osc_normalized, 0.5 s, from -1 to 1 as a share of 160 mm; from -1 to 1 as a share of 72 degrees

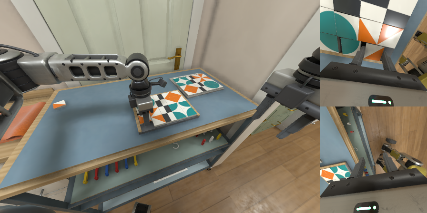R 340 -229 154, 0 0 -100, -87 -49 0, 52. L 402 127 42, 1 0 -100, -87 -49 -1, 47. Base. Head 10 42. Camera 122 15 367, 73 13 -67, 17 -98 0

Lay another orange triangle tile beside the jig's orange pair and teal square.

[0.000, 0.000, 0.000, 0.000, 0.000, 0.000, 0.05, 0.025, 0.011, 0.030, 0.000, 0.000, 0.000, -0.14, 0.000, 0.000, 0.000, 0.000, 0.000]
